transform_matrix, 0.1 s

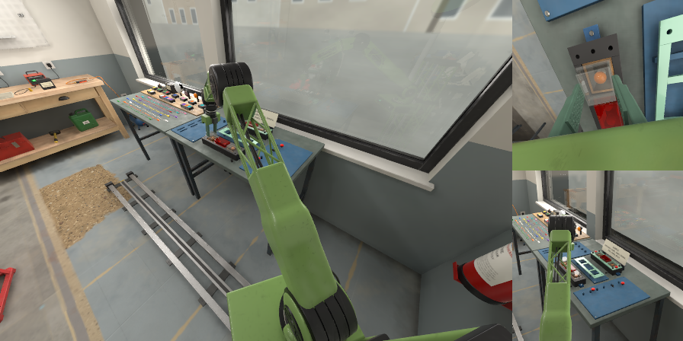R 1059 179 894, 1 14 -99, 59 -80 -11, 46. Base. Head -16 42. Camera 20 172 1474, 71 -20 -67, -28 -96 0
matrix: 0.811 0.586 0.008 1.059 0.579 -0.804 0.137 0.179 0.086 -0.107 -0.991 0.894; gripper: 0.046
base: 0.000 0.000 0.000
head: -0.279 0.735

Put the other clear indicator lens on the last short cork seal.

matrix: 0.811 0.585 0.007 1.059 0.579 -0.804 0.137 0.179 0.086 -0.107 -0.991 0.891; gripper: 0.037
